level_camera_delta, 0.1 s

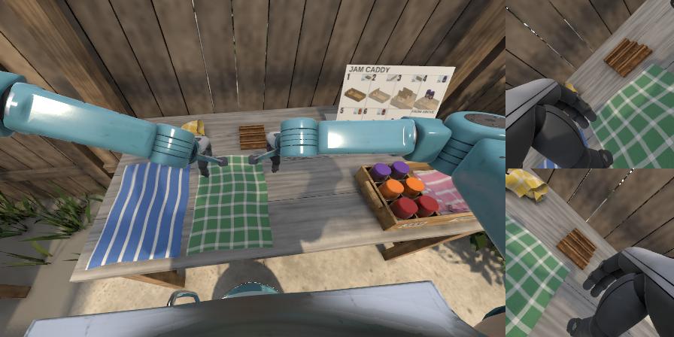R 62 433 355, 0 100 1, -8 -1 100, 44, tips 15 18 124, 21 76 125, 4 76 125. L -137 432 338, 1 100 2, 8 1 -100, 44, tips 15 -17 124, 21 -76 125, 4 -76 125. Base. Camera 1394, 0 80 60, 100 0 0

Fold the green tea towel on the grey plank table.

R501500500500500500501t500500500i500500500m500500500 L501500500500500500501t500500500i500500500m500500500 B500529499
